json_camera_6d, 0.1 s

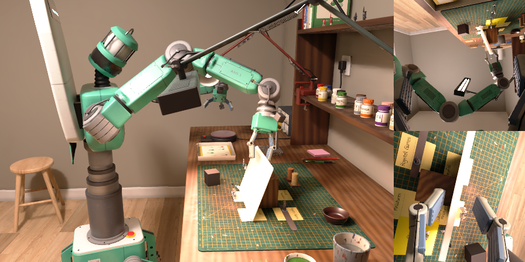R 201 80 1011, -18 97 -18, -97 -20 -12, 40. L 106 -115 1600, -13 66 -74, 99 10 -8, 116. Base. Camera 512, -2 -97 -26
{"right": {"position": [0.201, 0.080, 1.011], "rotation": [0.150, -0.150, -0.977, -0.973, -0.198, -0.119], "gripper": 0.040}, "left": {"position": [0.106, -0.115, 1.600], "rotation": [-0.024, 0.749, 0.663, 0.992, 0.102, -0.079], "gripper": 0.116}, "base": [0.000, 0.000, 0.000]}

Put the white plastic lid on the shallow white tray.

{"right": {"position": [0.200, 0.080, 1.011], "rotation": [0.150, -0.150, -0.977, -0.973, -0.198, -0.119], "gripper": 0.000}, "left": {"position": [0.106, -0.115, 1.599], "rotation": [-0.024, 0.748, 0.663, 0.992, 0.102, -0.079], "gripper": 0.116}, "base": [0.000, 0.000, 0.000]}
